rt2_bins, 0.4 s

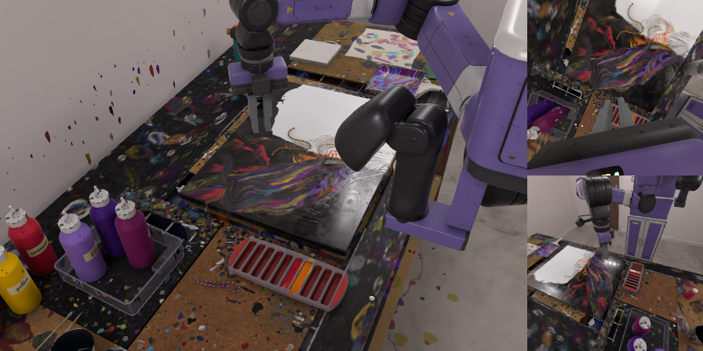R 791 -88 277, 0 1 -100, -79 -61 0, 15. Camera 376 634 880, 37 -64 -67, -89 -46 -5

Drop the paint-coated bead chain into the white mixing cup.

0 153 68 92 129 129 85 220
